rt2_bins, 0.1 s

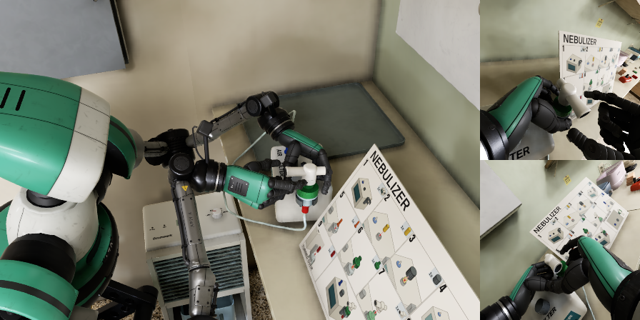R 499 155 198, 72 62 -31, 65 -76 -1, 45, tips 15 6 124, 15 87 125, 7 44 74, -10 40 66, -21 39 60. L 541 167 145, -4 -80 -60, -100 4 1, 38, tips 15 -11 124, 15 -83 125, 7 -44 74, -10 -40 66, -22 -40 59. Base. Camera 487 -606 867, -9 77 -64, 100 6 -7

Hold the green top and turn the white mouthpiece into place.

0 132 129 128 128 128 130 136 128 128 128 128 128 128 128 128 128 128 128 128 128 128 128 128 128 128 128 128 128 154 128 128 128 128 128 128 128 128 128 128 128 128 128 128 128 128 128 128
